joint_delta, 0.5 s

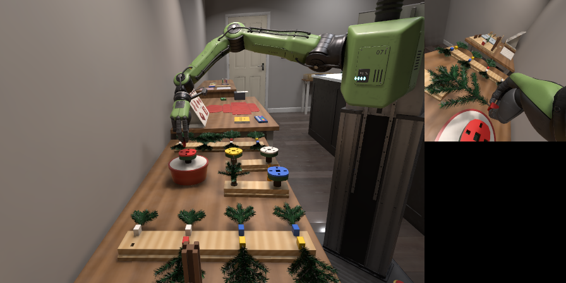R joints -44 114 79 40 85, 487 -466 907, 5 7 -100, 76 64 8, 9, tips 15 36 124, 23 60 125, 5 59 125, -10 43 56. Torso joints 635. Base. Camera 963 215 1170, -63 -71 -32, -73 68 -5

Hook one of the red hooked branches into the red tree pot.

R469512483561501491t501519493i499492497m500491496r500499500
